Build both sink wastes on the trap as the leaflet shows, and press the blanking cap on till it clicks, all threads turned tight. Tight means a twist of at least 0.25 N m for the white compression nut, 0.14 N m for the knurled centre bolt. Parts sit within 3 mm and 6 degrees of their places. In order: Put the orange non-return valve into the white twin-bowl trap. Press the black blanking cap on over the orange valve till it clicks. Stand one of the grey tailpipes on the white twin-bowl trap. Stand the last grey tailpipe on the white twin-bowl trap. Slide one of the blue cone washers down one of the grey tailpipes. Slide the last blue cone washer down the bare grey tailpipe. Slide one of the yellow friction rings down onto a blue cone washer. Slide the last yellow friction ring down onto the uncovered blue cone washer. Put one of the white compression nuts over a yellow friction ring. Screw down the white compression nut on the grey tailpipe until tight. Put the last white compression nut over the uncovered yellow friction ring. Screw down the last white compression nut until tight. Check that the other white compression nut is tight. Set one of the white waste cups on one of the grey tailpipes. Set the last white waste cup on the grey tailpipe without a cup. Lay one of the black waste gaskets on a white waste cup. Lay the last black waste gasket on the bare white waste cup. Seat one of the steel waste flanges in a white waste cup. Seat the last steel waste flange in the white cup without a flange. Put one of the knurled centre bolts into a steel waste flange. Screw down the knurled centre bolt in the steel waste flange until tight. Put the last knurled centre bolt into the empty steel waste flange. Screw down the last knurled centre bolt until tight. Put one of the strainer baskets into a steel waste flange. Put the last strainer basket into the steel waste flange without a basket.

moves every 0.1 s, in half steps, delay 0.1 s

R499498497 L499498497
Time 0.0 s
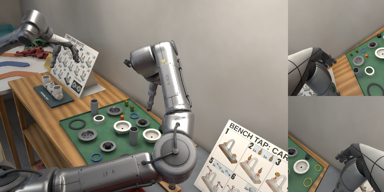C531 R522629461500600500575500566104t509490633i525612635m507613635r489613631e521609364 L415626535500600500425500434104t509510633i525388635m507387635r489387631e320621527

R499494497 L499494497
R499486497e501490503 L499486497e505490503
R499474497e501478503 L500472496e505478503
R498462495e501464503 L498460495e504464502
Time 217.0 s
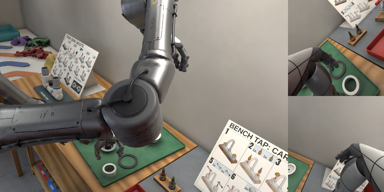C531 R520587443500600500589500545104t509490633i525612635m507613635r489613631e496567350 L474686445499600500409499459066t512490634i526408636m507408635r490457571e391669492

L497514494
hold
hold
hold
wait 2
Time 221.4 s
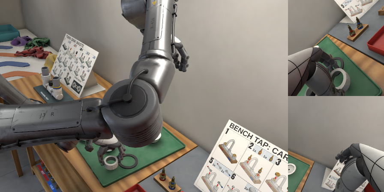C531 R520587443500600500589500545104t509490633i525612635m507613635r489613631e496567350 L476694449499600500410499456050t513483634i526417635m507416635r489455561e388671492

L515458602500486500500t500485498e503476552
L510462606500486500500t500485498e496476553
L507464609500486500500t500485498m499508499e492478553
L502468608501486498500t500485498e488478551
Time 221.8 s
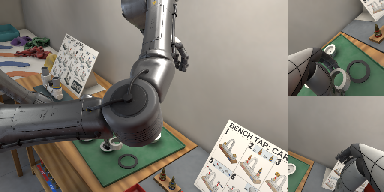C531 R520587443500600500589500545104t509490633i525612635m507613635r489613631e496567350 L479685471499600499415499448050t513483634i526417635m507416635r489453560e388666501

L495468609501486498500t500485498e484480550
L490468611502486501500t500485497e479478550
L483470609502486501500t500485497e478478549
L477470608503486499500t500485498e472478546
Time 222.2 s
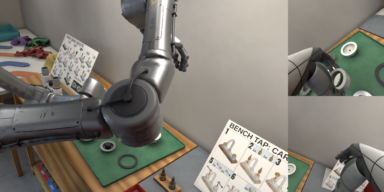C531 R520587443500600500589500545104t509490633i525612635m507613635r489613631e496567350 L479679494499600499420499439050t513483634i526417635m506417636r489453560e384662512

L472470605501486498500t500485498e468480546
L467468603500486500500t500485498e466478545
L459468603500484500500t500485498e463478543
L454468600502484501500t500485498
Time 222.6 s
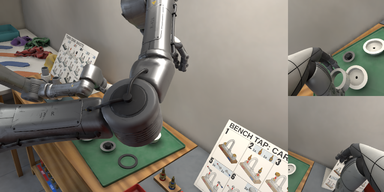C531 R520587444500600500589500545104t509490633i525612635m507613635r489613631e496567350 L473673516500600499427499432050t513483634i526417635m506417636r489453560e377658522

L447470596502486501500t500485498
L444468595503486499500t500485498
L437468591502486501500t500485498m500508498
L432468586500486500500t500485498e446476536
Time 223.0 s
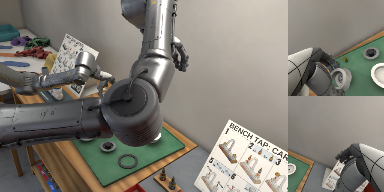C531 R520587444500600500589500545104t509490633i525612635m507613635r489613631e496567350 L462667537500600500435500424050t513483634i526417635m506417636r489453560e367654530

L428470581500486500500t500485498
L423468579502484501500t500485498
L418468574502486501500t499485498
L414470569502486501500t499485498
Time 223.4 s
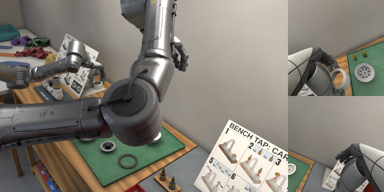C531 R520586444500600500589500545104t509490633i525612635m507613635r489613631e496567350 L447661554500600499443500418050t513483634i526417635m507417635r489453560e354650537

L410474565500486500500t499485498
L407480558500484500500t499485498
L400488553502484501500t499485498e420482504
L399494547502486501500t499485498
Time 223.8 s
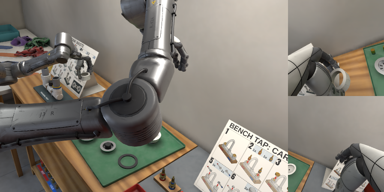C531 R520587444500600500589500545104t509490633i525612635m507613635r489613631e496567350 L428656568501600499452500412050t513483634i526417635m507417635r489453560e338646539

L395498543501486503500t499485498
L393500537501484503500t499485498
L394502531502484501500t499485498
L396504523500486500500t499485498
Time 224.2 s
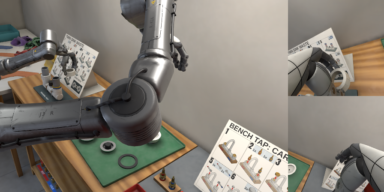C531 R520586444500600500589500545104t509490633i525612635m507613635r489613631e496567350 L405656577501600500462500408050t513483634i526417635m507417635r489453560e319644537

L409506516500488500500t499485498
L425508512501488503500t499485498
L451514505501492503500t499485498
L477518501t499485498
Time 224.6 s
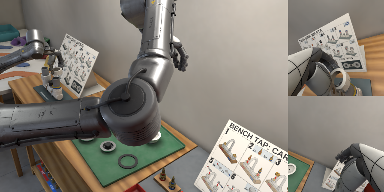C531 R520586444500600500589500545104t509490633i525612635m507613635r489613631e496567350 L388658581501600500470500405050t513483634i526417635m507417635r489453560e304645530

L492512498t499485498
Lt499485498
Lt499485498
Lt499485498
Lt499485498
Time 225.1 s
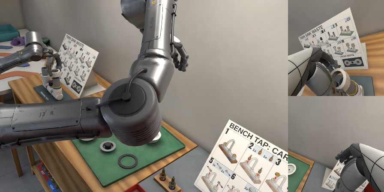C531 R520587444500600500589500545104t509490633i525612635m507613635r489613631e496567351 L386660581500600500470500405050t513483634i526417635m507417635r489453560e302646527

L499498497t499485498
L500498496t499485498
L501498494t499485498
Lt499485498
Lt499485498
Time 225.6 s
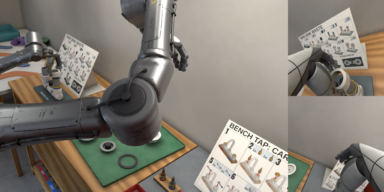C531 R520587444500600500589500545104t509490633i525612635m507613635r489613631e496567351 L386661581500600500470500405050t513483634i526417635m507417635r489453560e302646528

Lt499485498
Lt499485498i499507499
L498498499t498485498
L498502499t498485498
L498504499t498485498
L498508499t498485498
L499508497t498485498
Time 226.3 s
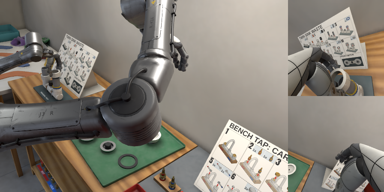C531 R520587444500600500589500545104t509490633i525612635m507613635r489613631e496567351 L386661581500600500470500405050t513483634i526417635m507417635r489453560e302646527

L499508497t498485498
L499508497t498485498
L499510497t498485498
L499510497t498485498m501508498
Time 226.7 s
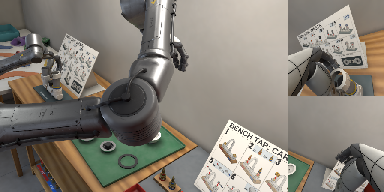C531 R520587444500600500589500545104t509490633i525612635m507613635r489613631e496567351 L386663581500600500470500405050t513483634i526417635m507417635r489453560e302647526

L499508497t498485498
L497508496t498485498
L497508496t498485497
L499508497t498485497
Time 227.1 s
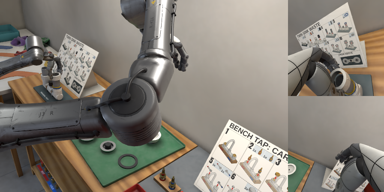C531 R520587444500600500589500545104t509490633i525612635m507613635r489613631e496567351 L386666581500600500470500405050t513483634i526418635m508417635r489453560e301648525

L499508497t498485497
L499508497t498485498
L499508497t498485498
L499508497t498485498
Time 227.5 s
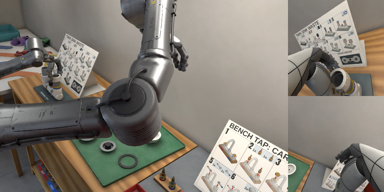C531 R520587444500600500589500545104t509490633i525612635m507613635r489613631e496567351 L386668581500600500470500405050t513483634i526418635m508417635r489453560e301649524

L499510497t498485498
L499510497t498485498
L497508496t498485498
L497508496t498485498
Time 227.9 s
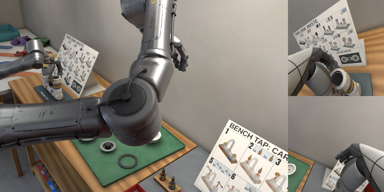C531 R520587444500600500589500545104t509490633i525612635m507613635r489613631e496567351 L386671581500600500470500405050t513483634i526418635m508417635r489453560e301650523

L499508497t498485498
L499508497t498485498
L499508497t499485498
L499508497t499485498
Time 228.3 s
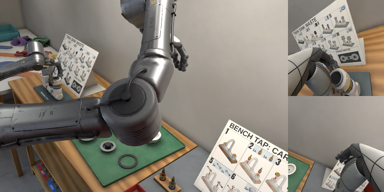C531 R520587444500600500589500545104t509490633i525612635m507613635r489613631e496567351 L386673581500600500470500405050t513483634i526418635m508417635r489453560e301651522

L499508497t499485498
L499508497t499485498m499508498
L499510497t499485498
L499510497t499485498
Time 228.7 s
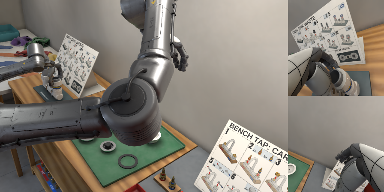C531 R520587444500600500589500545104t509490633i525612635m507613635r489613631e496567351 L386675581500600500470500405050t513483634i526418635m508417635r489453560e301651522

L497508496t499485498e500498500
L499508497t499485498
L499508497t499485498
L499508497t499485498
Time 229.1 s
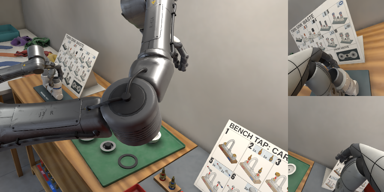C531 R520586444500600500589500545104t509490633i525612635m507613635r489613631e496567351 L386678581500600500470500405050t513483634i526418635m507417635r489453560e300652521

L499508497t499485498
L499508497t499485498
L499508497t499485498
L499506497t499485498
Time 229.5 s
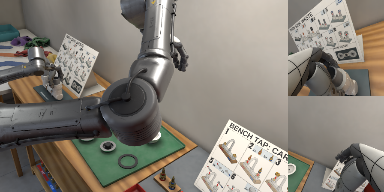C531 R520587444500600500589500545104t509490633i525612635m507613635r489613631e496567351 L386680581500600500470500405050t513483634i526418635m507417635r489453560e300653520

L499502497t499484498m500507498
Lt499484498i499506500
Lt499484498
Lt499484498
L499500497500510500500t499484498i499506499
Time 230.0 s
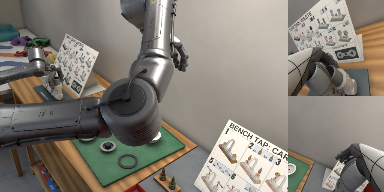C531 R520587444500600500589500545104t509490633i525612635m507613635r489613631e496567351 L386681581500600500470500405050t513483634i526418636m507417635r489453560e300653520

L499500497500528500500t499484498
L498500499500554500500t498485498
L498500499500582500500t498485498
L496500498500598500500t498484498
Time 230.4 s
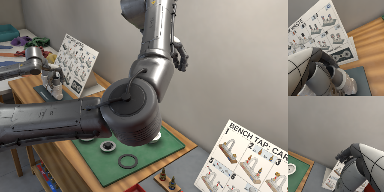C531 R520587444500600500589500545104t509490633i525612635m507613635r489613631e496567351 L386681581499600499445499416050t513484634i526418635m507417635r489453560e296648521

L496500498499602497500t498484498
L496502498499604497500t498484498e483386557
L498502499498604499500t498485498e513404560
L498502499498604499500t498485498
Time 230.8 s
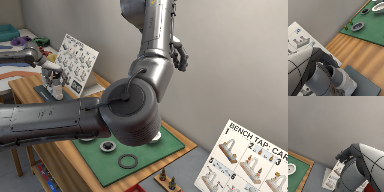C531 R520586444500600500589500545104t509490633i525612635m507613635r489613631e496567351 L386681581499600500403499476050t513483634i526418635m507417635r489453560e287626530

L498500499498602499500t498485498
L498500499498604499500t498485498
L498500499498606499500t498485498
L498500499498604499500t498485498
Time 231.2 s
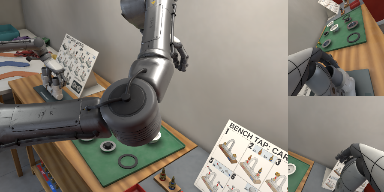C531 R520587444500600500589500545104t509490633i525612635m507613635r489613631e496567351 L386681581499600501412499548050t513483634i526417635m507417635r489453560e297618540

L500500500499604502500t498485498
L500500500499600502500t498486498i499507499
L501500498499592502500t498486498e589502528
L500498500499568502500t498486498e566484525
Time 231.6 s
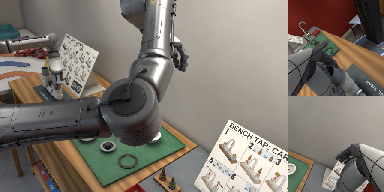C531 R520587444500600500589500545104t509490633i525612635m507613635r489613631e496567351 L386681581501600500466500594050t513482634i526417635m507416635r489453560e315620548

L498498499499534502500t498486498
Lt498486498
Lt498487498i499509499m500509498
Lt498487498
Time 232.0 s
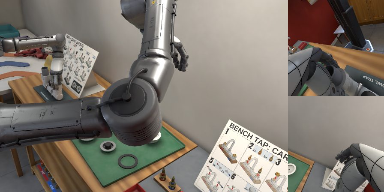C531 R520587444500600500589500545104t509490633i525612635m507613635r489613631e496567351 L386681581500600500488500599050t513482634i526416635m507416635r489453560e322617551

Lt499493499i499504499m500505499
L499500497500498500500t500499500i500499500m499500500
L499498497500496500500t500501500m500499500
L499496497500492500500i500499500
L499496497500476500500t500501500i500499500m500499500
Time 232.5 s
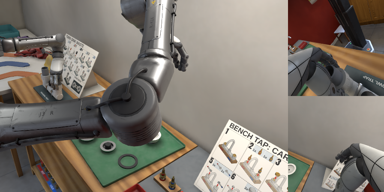C531 R520587444500600500589500545104t509490633i525612635m507613635r489613631e496567350 L386681581500600500487500599052t513483634i527415635m507414635r489453560e322617551

L499496497500450500500t500501500i500499500m500499500
L499496497500426500500t499504500i500496500m500496500
L497496496501406498500m500497500
L496496498501396498500i499497500r500502504
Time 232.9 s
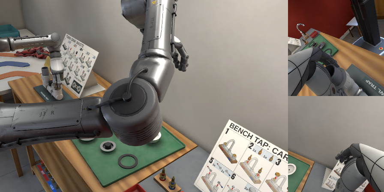C531 R520587444500600500589500545104t509490633i525612635m507613635r489613631e496567350 L386681581499600500456500590056t513485634i527413635m507413635r489453560e315616549

L496496498501392498500r501503507e409466466
L497498496501394498500r501503507
L499498497501398498500r500501506
L499498497502404496500r500500504e445458475
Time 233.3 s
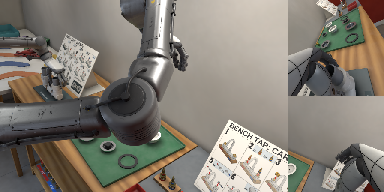C531 R520586444500600500589500545104t509490633i525612635m507613635r489613631e496567350 L386681581498600499406498534061t512488634i526410635m507411635r489457567e296609543

L501496494502408496500e451516464
L502496492502410496500e460576453
L501496494504404497500r500500501e478624445
L502496496504398497500
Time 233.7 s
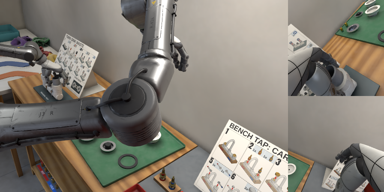C531 R520587444500600500589500545104t509490633i525612635m507613635r489613631e496567350 L386681581499600498405498468061t512488634i526410635m507411635r489457571e286610535

L501496498503394499500
L501498498503394499500
L501498498504404502500
L502496496504420502500t500499500i500502500m500501500
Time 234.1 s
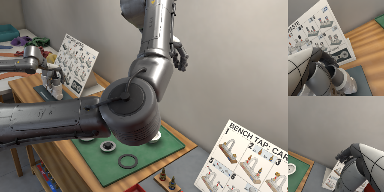C531 R520586444500600500589500545104t509490633i525612635m507613635r489613631e496567351 L386681581501600498452499412061t512488634i526410635m507411635r489457571e290636526

L501496498503446504500t501495500i500505500m500505500
L499498497501472503500i500505500
Lt501495500i500505500m500505500
Lt500501500i500505500m500505500
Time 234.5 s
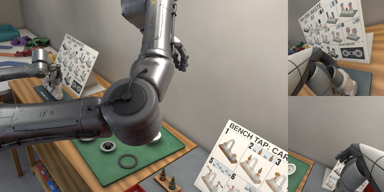C531 R520587444500600500589500545104t509490633i525612635m507613635r489613631e496567351 L386681581501600500492500400055t513486634i526414635m507414635r489457571e301647526

L499498497502508501500i500505500m500505500
L501498498500516500500t500499500i500501500m499500500
L499498497500534500500t500493499i499502499m500502499r500500499
L500498496500554500500t501487499i499504499m500504499r500500497
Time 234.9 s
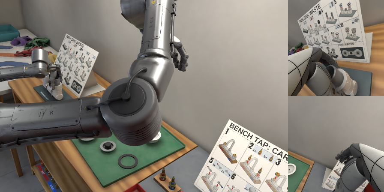C531 R520587444500600500589500545104t509490633i525612635m507613635r489613631e496567351 L386681581500600500488500401052t513486634i526418636m507418635r489457571e300646526

L497496496500578500500t501485498i499507499m500507498e440428510
L497496496500598500500t501486498r500500497
L497496496499608497500t500486498i500509499m500508498r500500497
L497498496499608497500t500486498r500500497
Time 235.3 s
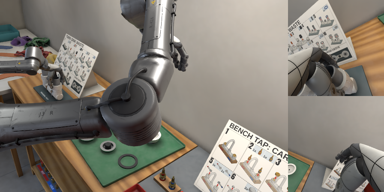C531 R520586444500600500589500545104t509490633i525612635m507613635r489613631e496567350 L386681581499600499439499420049t513483634i525417635m506418635r489457568e288632528

L497498496499600497500t500487498r500500497e509352559
L496498498498592499500t500486498r500499497e535378558
L497496501500588500500t500486498r500499497
L497496501500588500500t500486498r500499497
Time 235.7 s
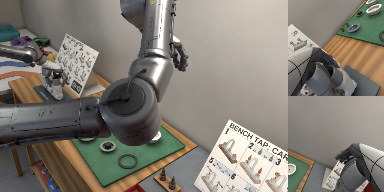C531 R520587444500600500589500545104t509490633i525612635m507613635r489613631e496567350 L386681581499600500402499482049t513483634i526418635m507418635r489456564e288604538

L498496499498594499500t500486498
L498496499498602499500t500487499r500499498
L498496499497608501500t500487499
L498496499499610502500t499487499r500498499
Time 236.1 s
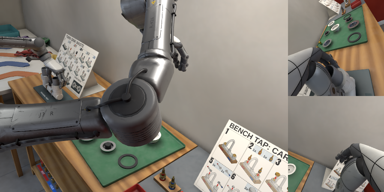C531 R520586444500600500589500545104t509490633i525612635m507613635r489613631e496567351 L386681581500600501412500547049t513482634i526417635m507418635r489455561e299609544

L498496499499606502500t499488498
L498496499499596502500t499488498
L498496499499582502500t499488498
L498496499501548503500t499487498
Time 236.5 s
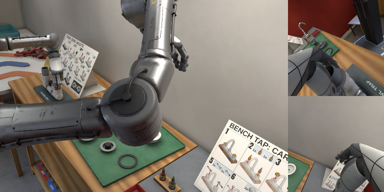C531 R520587444500600500589500545104t509490633i525612635m507613635r489613631e496567350 L386681581501600500467500594049t513482634i526417635m506417635r489453560e317616550

L498496499501518503500t499488498
Lt499487498
Lt499487498
Lt499487498
